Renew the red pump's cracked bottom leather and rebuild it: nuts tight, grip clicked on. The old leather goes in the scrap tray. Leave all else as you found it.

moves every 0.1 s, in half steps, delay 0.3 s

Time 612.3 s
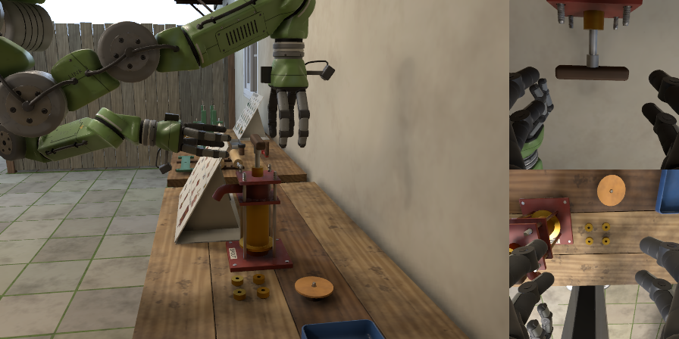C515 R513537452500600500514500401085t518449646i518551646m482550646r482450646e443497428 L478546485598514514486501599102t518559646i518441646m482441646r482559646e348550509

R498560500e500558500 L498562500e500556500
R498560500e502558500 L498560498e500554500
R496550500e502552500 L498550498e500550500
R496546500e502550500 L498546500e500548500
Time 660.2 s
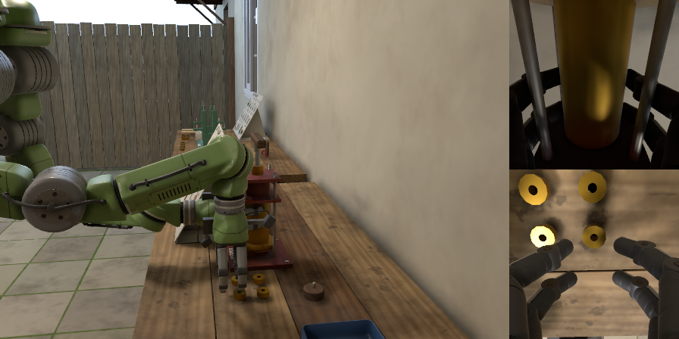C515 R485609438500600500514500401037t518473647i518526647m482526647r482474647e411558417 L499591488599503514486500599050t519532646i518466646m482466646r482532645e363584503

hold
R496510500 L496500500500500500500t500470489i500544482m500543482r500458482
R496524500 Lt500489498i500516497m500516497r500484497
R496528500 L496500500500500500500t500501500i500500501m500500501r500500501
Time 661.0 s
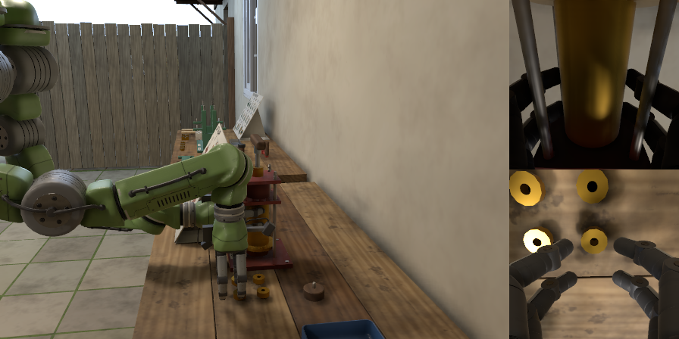C515 R485614438500600500514500401037t518473647i518526647m482526647r482474647e411560416 L499591488599502514486500599054t519534646i518464647m482464647r482534646e363584502

Lt500512500i500489500m500489500r500513500
Lt499516500i500485500m500485500r500517500
Lt499517500i500483500m500483500r500518500
Lt500513500i500487500m500487500r500513500
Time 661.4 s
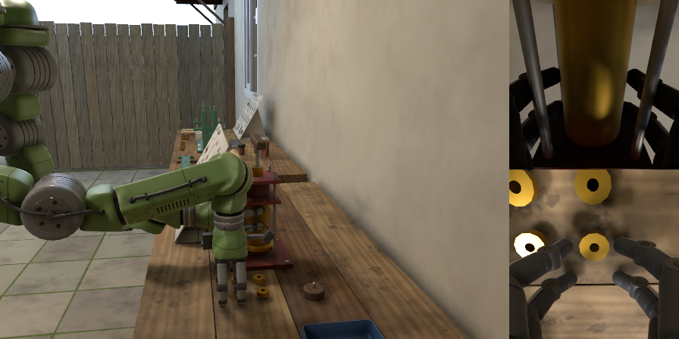C515 R485617438500600500514500401037t518473647i518526647m482526647r482474647e411561416 L499591488599503514486500599065t519540646i518459647m482459646r482540646e363584502

hold
hold
hold
hold
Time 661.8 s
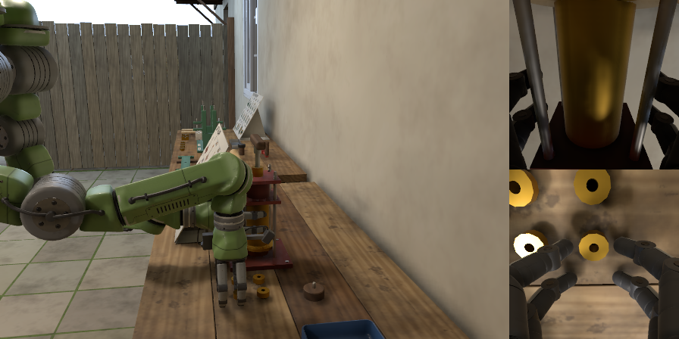C515 R485617438500600500514500401037t518473647i518526647m482526647r482474647e411561416 L499592488599503514486500599099t518557646i518442647m482443647r482557647e363584502

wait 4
R500500500 L500500500
hold
hold
hold
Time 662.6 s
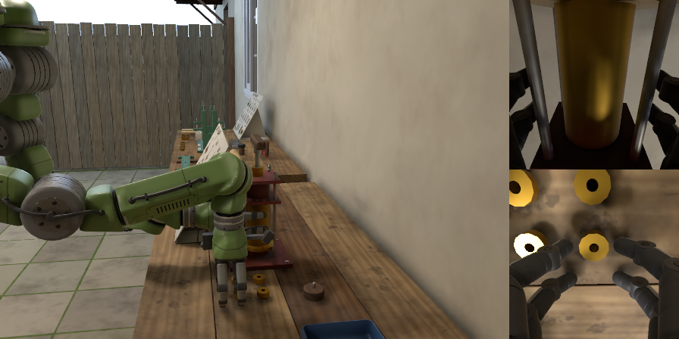C515 R485617438500600500514500401037t518473647i518526647m482526647r482474647e411561416 L499592488599503514486500599102t519559646i518441647m482441647r482558647e363584502

Rt500506500i500494500m500494500r500506500 L478498498
R498500500t500512500i500489500m500489500r500511500 L456498494500500498500
Rt500513500i500488500m500488500r500512500 L442500493
Rt500505498i500492498m500492498r500507498 L440498492500500496500
Rt500511494i500481492m500484493r500516493 L440494492
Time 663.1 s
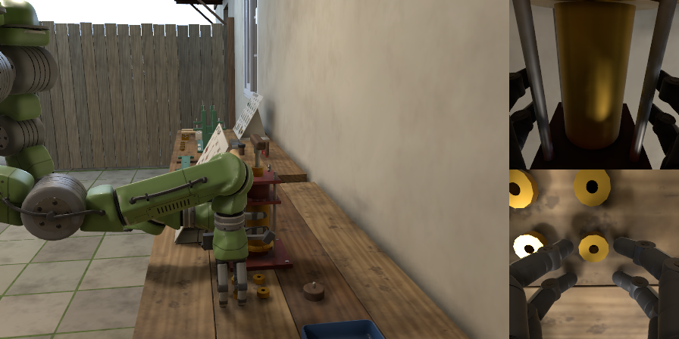C515 R485617438500600500514500401034t518475647i518525647m482525647r482475647e411561416 L498592487599503514486500599102t519559646i518441647m482441647r482558647e362584503

Rt500519490i500470485m500476487r500524487 L443486491
Rt500522489i500470484m500477487r500523487 L456464494498500504500
Rt500523489i500468484m500482490r500518490 L470440497497498508500
L484424499499498512500
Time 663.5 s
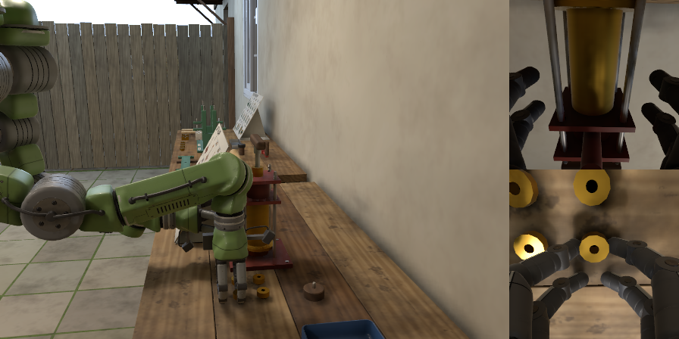C515 R485617438500600500514500401020t518482646i518518647m482512644r482489644e411561416 L486592486599501514486500599102t519559646i518441647m482441647r482558647e353585506

R498496500t501523490 L492420499499500514500
R498478500 L498432498499500512500
R498458500 L498452498499500508500
R500436500 L498474500500500504500
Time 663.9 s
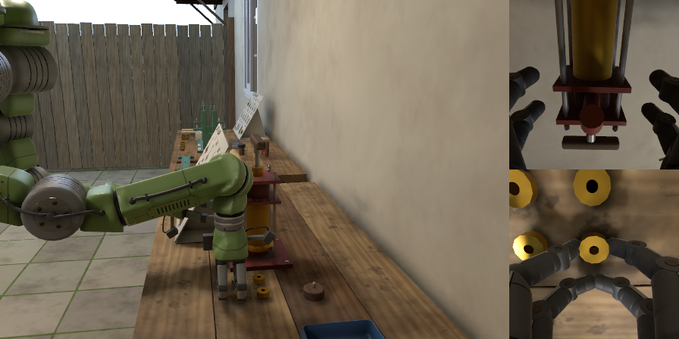C515 R485617438500600500514500401018t518483646i518518646m482505641r482495641e411561416 L479579485599508515485500599102t519559646i518441647m482441647r482558647e348579509

R498426500
R498424500
R498430500
R500444500
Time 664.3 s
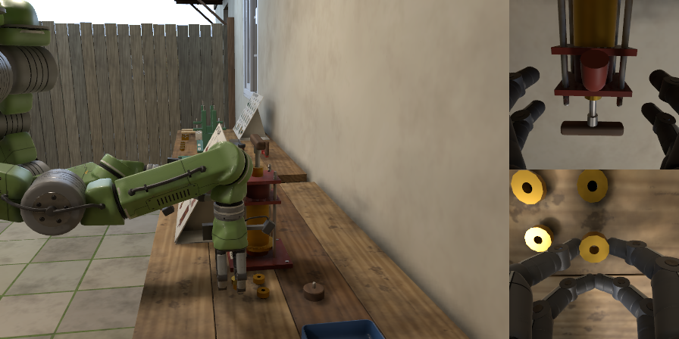C515 R485610438500600500514500401018t519483646i518518646m482505641r482495641e411558417 L479571485598514514486500599102t519559646i518441647m482441647r482558647e349577509

R498460500
R498480500
R498492500
hold
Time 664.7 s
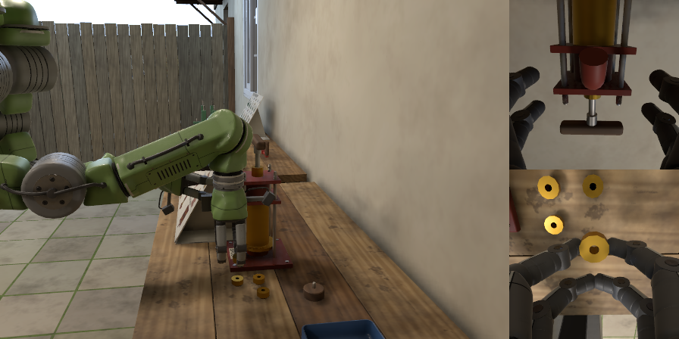C515 R485595438500600500514500401018t519483646i518518646m482505641r482495641e413550417 L479571485598514514486500599102t519559646i518441647m482441647r482558647e349577509

hold
R498494500e504506500 L498494500e498488502
R498482500e504496500 L498482500e498478502
R498466500e504476500 L496468500e500472500
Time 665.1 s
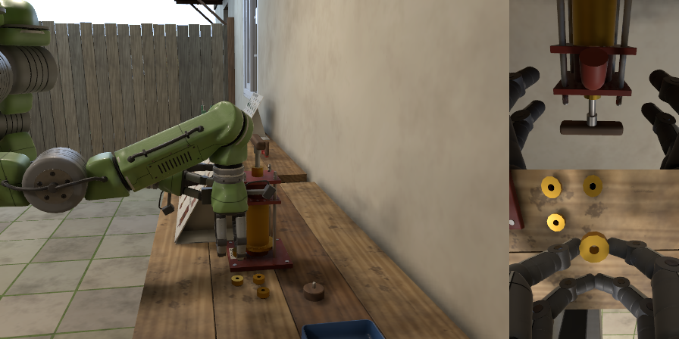C515 R485593438500600500514500401018t519483646i518518646m482505641r482495641e413549417 L479571485598514514486500599102t519559646i518441647m482441647r482558647e349577509

R498458500e504464500 L496458500e502470498
R498462500e502466500 L498460498e502468498
R498464500t499522490i501468484e502466500 L498462500e502468498
R498468500i501468484e502468500 L498470500e500468500
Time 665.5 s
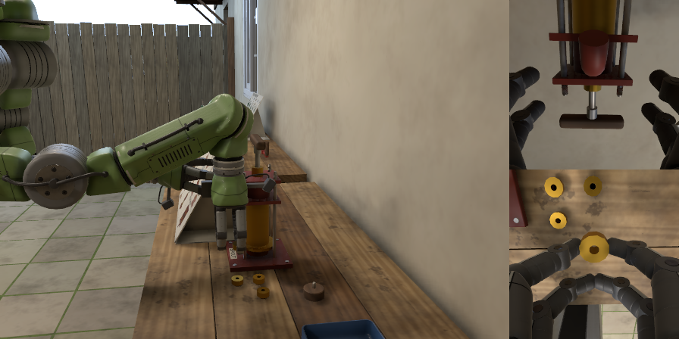C515 R485588438500600500514500401018t519483646i518518646m482505641r482495641e414548417 L479567485598514514486500599102t519559646i518441647m482441647r482558647e349574509

R498466500i501468484e502466500 L498468500e500468500
R498466500i501468484e502468500 L498466500e500468500
R498466500i501468484e502468500 L498466500e500468500
R498468500i501468484e502468500 L498468500e500468500
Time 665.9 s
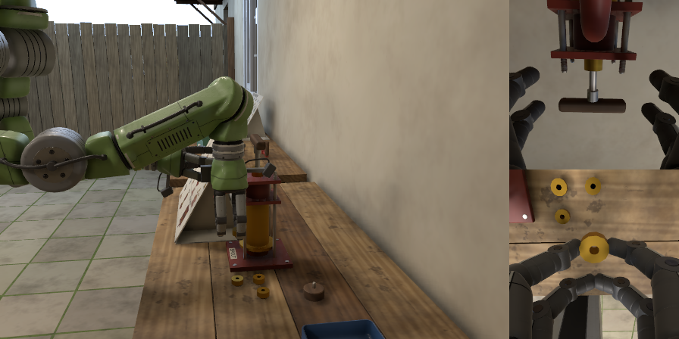C515 R485580438500600500514500401018t518483646i518518646m482505641r482495641e414539417 L479559485598514514486500599102t519559646i518441647m482441647r482558647e349565509

R498468500i501468484e502468500 L498468500e500468500
R498468500i501468484e500470500 L498468500e500468500
R498472500i501468484e500472500 L498474500e498468502
R498484500i501468484e498480498 L498484500e498474502
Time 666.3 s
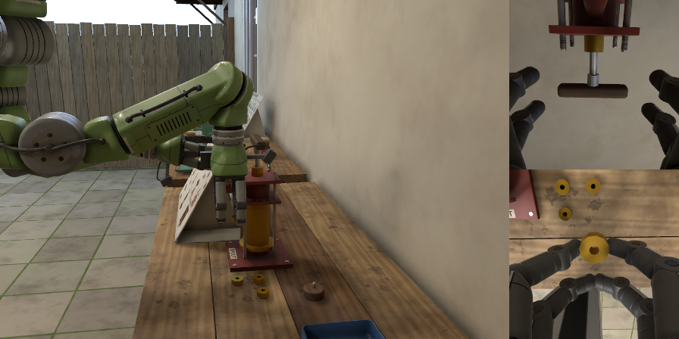C515 R485575438500600500514500401018t518483646i518518646m482505641r482495641e414534417 L479553485598514514486500599102t519559646i518441647m482441647r482558647e349560509

Ri501468484 Le498490500
Ri501468484
Ri501468484e500500498 Le500502500
Ri501468484e500498498 Le498498500
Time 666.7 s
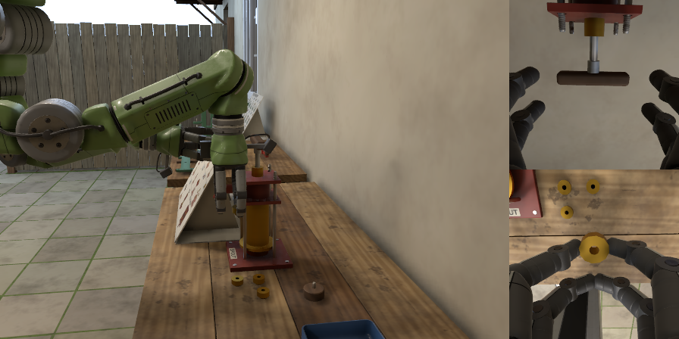C515 R485570438500600500514500401018t518483646i518518646m482505641r482495641e414528417 L479548485598514514486500599102t519559646i518441647m482441647r482558647e349554509

hold
hold
R496496500 L492482517500498504500
R498492502 L489464537497496508500
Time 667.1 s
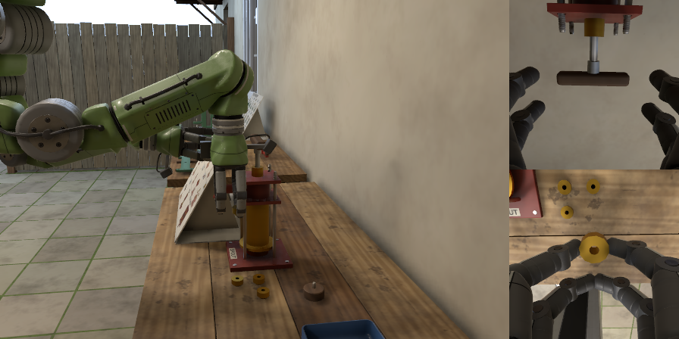C515 R485570438500600500514500401018t518483646i518518646m482505641r482495641e414528417 L479548485598514514486500599102t519559646i518441647m482441647r482558647e349553509

R503476516 L485446557497492510500
R505458533 L484438569499490512500
R507442555500502500500 L484440581497486514500
R505440575 L490448589497484514500
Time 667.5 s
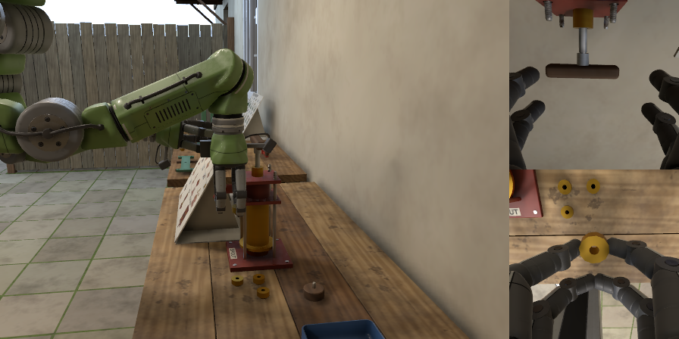C515 R485570438500600500514500401018t518483646i518518646m482505641r482495641e414528417 L477544490597517516484501599102t519559646i518441647m482441647r482558647e348552509

R498456590 L495464596497482514500
R489480599 L501476599497482512500
R483496601 L503484601495480512500
R481498595 L503484601495480512500
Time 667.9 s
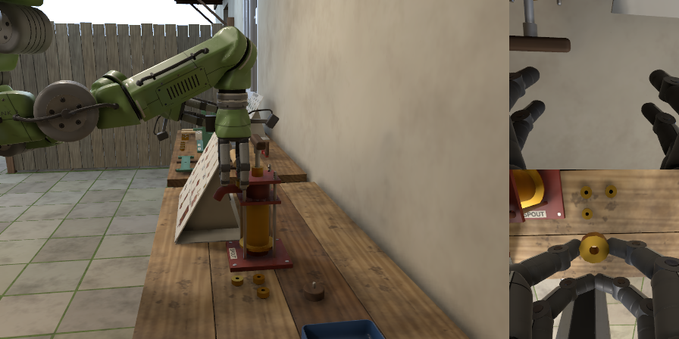C515 R487559451500600500514500401018t518483646i518518646m482505641r482495641e418521422 L475533507593527524474500597102t519559646i518441647m482441647r482558647e347547507

R483500575 L503486597497480512500
R487500551 L502486589497482512500
R494500526 L500488568497486510500
Re502496502 L500490546497490506500
